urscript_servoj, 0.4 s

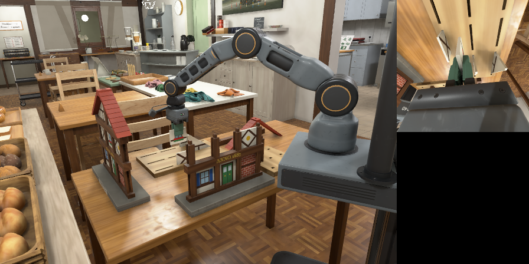R joints -1 54 70 0 56 -60, 635 9 138, 1 0 -100, 87 -49 0, 5. Torso joints 515. Base. Camera 25 930 521, 46 -82 -33, -88 -47 -4
servoj([-0.0142, 0.9424, 1.2225, 0.0053, 0.9687, -1.0528])
rq_move(241)
set_torso([0.515])
set_base([0.000, 0.000, 0.0000])

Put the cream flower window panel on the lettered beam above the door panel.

servoj([-0.1006, 0.6083, 1.6358, 0.0060, 0.8954, -0.9671])
rq_move(254)
set_base([0.000, 0.000, 0.0001])
